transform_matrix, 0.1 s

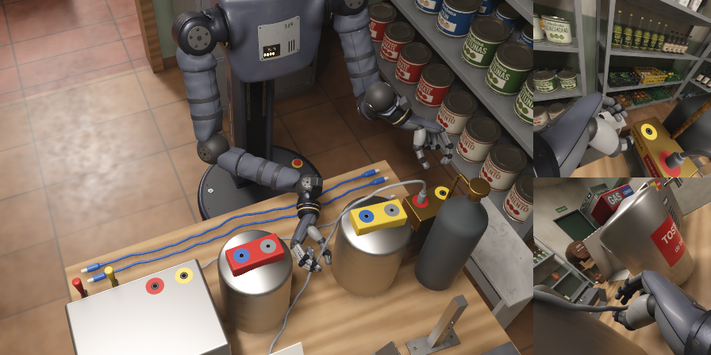R 677 -111 882, 95 21 -21, 22 -98 0, 15, tips 15 30 124, 24 61 125, 6 59 125, -10 41 66, -22 39 60. L 592 236 1036, 74 -4 -67, -10 -99 -4, 35, tips 15 -22 124, 24 -72 125, 6 -71 125, -10 -40 66, -21 -39 60. Base. Camera 1265 -515 2165, -56 23 -80, 38 93 1
right matrix: 0.204 0.216 0.955 0.677 0.048 -0.976 0.211 -0.111 0.978 0.002 -0.209 0.882; gripper: 0.015; thumb: 0.015 0.030 0.124; index: 0.024 0.061 0.125; middle: 0.006 0.059 0.125; ring: -0.010 0.041 0.066; little: -0.022 0.039 0.060
left matrix: 0.669 -0.095 0.737 0.592 -0.094 -0.995 -0.044 0.236 0.737 -0.040 -0.674 1.036; gripper: 0.035; thumb: 0.015 -0.022 0.124; index: 0.024 -0.072 0.125; middle: 0.006 -0.071 0.125; ring: -0.010 -0.040 0.066; little: -0.021 -0.039 0.060
base: 0.000 0.000 0.000

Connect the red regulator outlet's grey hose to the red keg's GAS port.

right gripper: 0.007; thumb: 0.015 0.033 0.124; index: 0.024 0.056 0.125; middle: 0.006 0.054 0.125; little: -0.021 0.039 0.060
left matrix: 0.669 -0.095 0.737 0.592 -0.094 -0.995 -0.044 0.235 0.737 -0.040 -0.674 1.036; middle: 0.006 -0.072 0.125; little: -0.022 -0.039 0.060
